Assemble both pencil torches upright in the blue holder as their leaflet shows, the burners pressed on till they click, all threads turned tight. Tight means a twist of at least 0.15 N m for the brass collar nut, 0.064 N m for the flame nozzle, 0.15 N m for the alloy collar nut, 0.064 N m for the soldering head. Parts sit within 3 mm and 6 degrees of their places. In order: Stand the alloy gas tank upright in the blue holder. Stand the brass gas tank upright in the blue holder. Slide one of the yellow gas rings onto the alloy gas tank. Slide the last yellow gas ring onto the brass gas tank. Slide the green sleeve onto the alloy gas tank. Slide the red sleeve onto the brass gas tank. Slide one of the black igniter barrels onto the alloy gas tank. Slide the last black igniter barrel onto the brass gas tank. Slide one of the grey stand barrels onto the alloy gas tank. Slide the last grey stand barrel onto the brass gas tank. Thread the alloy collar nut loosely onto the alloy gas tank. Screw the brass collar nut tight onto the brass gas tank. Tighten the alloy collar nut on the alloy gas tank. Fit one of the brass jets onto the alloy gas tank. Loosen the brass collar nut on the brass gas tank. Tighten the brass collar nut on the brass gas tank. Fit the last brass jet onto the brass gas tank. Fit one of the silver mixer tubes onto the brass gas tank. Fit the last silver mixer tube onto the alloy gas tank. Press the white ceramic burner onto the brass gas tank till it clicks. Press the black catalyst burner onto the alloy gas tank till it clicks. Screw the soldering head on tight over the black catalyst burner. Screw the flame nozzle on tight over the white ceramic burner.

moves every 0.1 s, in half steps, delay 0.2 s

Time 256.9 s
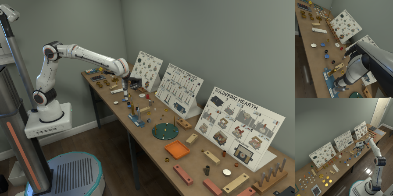C529 R459659564499600508536493593078t521500677i521637678m509562606r486557593l470556584e354575551

R502488501500502502500t500515500i500488500
R504492501t500513497i500488500
R507496502500502502500t500510493i500488497
R507498502500502502500t501509486i500488489
R507500502500502502500t501507487i501488483
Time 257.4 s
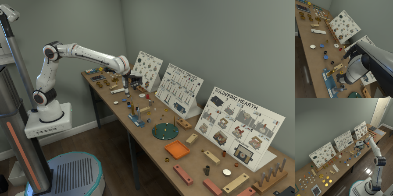C529 R460656564498600508537493593046t521522674i522616677m509562606r486557593l470556584e355576551

R511504503501504504500t500503492i502489482
R517512504501506504500t501506491i502490489
R521518503501506506500t502510493i501496495
R521518503501506506500t501505494i500497499
R522520505501506504500t500501498i500497500
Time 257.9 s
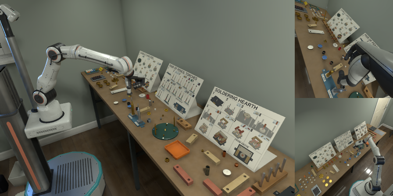C529 R464658565494599509540494591028t523531658i524598657m509562606r486557593l470556584e359578550

R522520505501506504500t500499500
R526522506501508506500t500501500
R531526507502510508500
R532528506502510508500t500504499i500498499m500500498r500500499
R532528505502508508500t500503500i500499500m501500500r500500501
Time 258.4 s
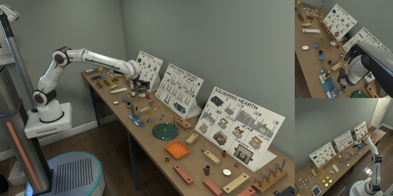C529 R472665566487599511547496588022t523535654i524595656m509562606r486557593l470556584e369586549

R530530505503508505500t500502500i500498500m500500499r499500500
R528530505503510505500t501503499i501497499m500500498r500500498l501500498
R526530506503508505500t501500500i500499500m499500501r500500501l501500500
R526530506503508505500t501500500i500501500r500500501l500500501
R526532506501508506500t500499501m500500502
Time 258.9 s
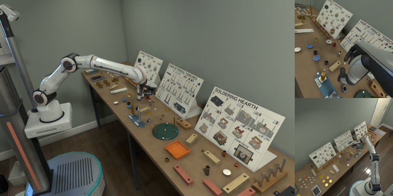C529 R480674568480597515554498584016t524539654i525592656m509562603r486557592l470556583e379596548

R524530504501508504500
R517530504502506501500
R511532503502504501500
R509534502
R507534502500502500500
